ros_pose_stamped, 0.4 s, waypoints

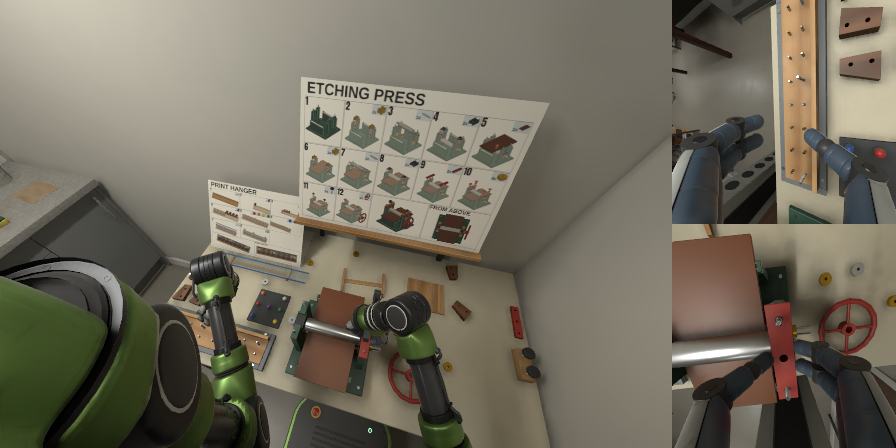R 328 -9 1043, 1 -4 -100, -1 -100 4, 21, tips 0 -20 145, 12 18 146, -12 19 146. L 279 449 1017, -47 28 -84, 85 -12 -51, 43, tips 0 31 145, 12 -30 146, -12 -30 146. Base. Camera 106 21 1776, 62 17 -77, 26 -97 0
right_pose: {position: {x: 0.3280, y: -0.0089, z: 1.0431}, orientation: {x: 1.000, y: -0.006, z: 0.003, w: 0.019}}
right_gripper: {position: 0.0209}
right_thumb: {thumb_x: 0.0000, thumb_y: -0.0195, thumb_z: 0.1447}
right_index: {index_x: 0.0115, index_y: 0.0183, index_z: 0.1463}
right_middle: {middle_x: -0.0115, middle_y: 0.0187, middle_z: 0.1462}
left_pose: {position: {x: 0.2789, y: 0.4487, z: 1.0166}, orientation: {x: -0.741, y: -0.610, z: 0.096, w: 0.265}}
left_gripper: {position: 0.0434}
left_thumb: {thumb_x: 0.0000, thumb_y: 0.0306, thumb_z: 0.1448}
left_index: {index_x: 0.0115, index_y: -0.0299, index_z: 0.1461}
left_middle: {middle_x: -0.0115, middle_y: -0.0299, middle_z: 0.1462}
base: {forward: 0.0000, left: 0.0000, turn_left: 0.000}

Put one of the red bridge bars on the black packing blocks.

right_pose: {position: {x: 0.3541, y: -0.0367, z: 1.0739}, orientation: {x: 0.998, y: -0.064, z: 0.004, w: 0.028}}
right_gripper: {position: 0.0431}
right_thumb: {thumb_x: 0.0000, thumb_y: -0.0330, thumb_z: 0.1445}
right_index: {index_x: 0.0115, index_y: 0.0325, index_z: 0.1462}
right_middle: {middle_x: -0.0115, middle_y: 0.0324, middle_z: 0.1461}
left_pose: {position: {x: 0.2791, y: 0.4486, z: 1.0166}, orientation: {x: -0.741, y: -0.610, z: 0.096, w: 0.265}}
left_gripper: {position: 0.0435}
left_thumb: {thumb_x: 0.0000, thumb_y: 0.0302, thumb_z: 0.1448}
left_index: {index_x: 0.0115, index_y: -0.0299, index_z: 0.1460}
left_middle: {middle_x: -0.0115, middle_y: -0.0300, middle_z: 0.1462}
base: {forward: 0.0000, left: 0.0001, turn_left: 0.000}
